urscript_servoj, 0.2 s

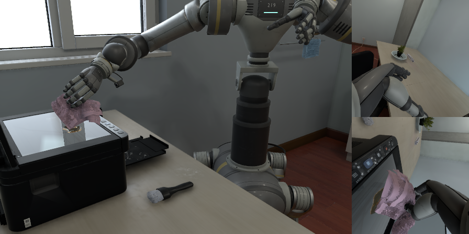R joints -24 59 31 107 26 -39 -22, 478 -604 243, 31 -75 -59, 93 36 4, 0, tips 15 38 101, 19 52 106, 4 49 106, -10 42 102, -24 45 92. L joints 69 27 -60 140 22 -92 136, 479 -52 433, 34 -82 -46, -90 -42 8, 81, tips 13 10 103, 18 -89 104, 3 -89 105, -11 -90 102, -24 -88 86. Torso joints 271. Camera 1235 -303 462, -95 -2 -33, -2 100 0
servoj([-0.4105, 1.0227, 0.5339, 1.8702, 0.4522, -0.6756, -0.3800]) # right
rq_move(255) # right
set_thumb([0.015, 0.038, 0.101]) # right
set_index([0.019, 0.052, 0.106]) # right
set_middle([0.004, 0.049, 0.106]) # right
set_ring([-0.010, 0.042, 0.102]) # right
set_little([-0.024, 0.045, 0.092]) # right
servoj([1.2015, 0.4772, -1.0430, 2.4424, 0.3754, -1.6109, 2.3659]) # left
rq_move(0) # left
set_thumb([0.013, 0.010, 0.103]) # left
set_index([0.018, -0.089, 0.104]) # left
set_middle([0.003, -0.089, 0.105]) # left
set_ring([-0.011, -0.090, 0.102]) # left
set_little([-0.024, -0.088, 0.086]) # left
set_torso([0.271])

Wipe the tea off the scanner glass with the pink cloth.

servoj([-0.4060, 0.9874, 0.5045, 1.8104, 0.4256, -0.6088, -0.3935]) # right
set_thumb([0.018, 0.067, 0.081]) # right
set_index([0.016, 0.027, 0.094]) # right
set_middle([0.005, 0.035, 0.099]) # right
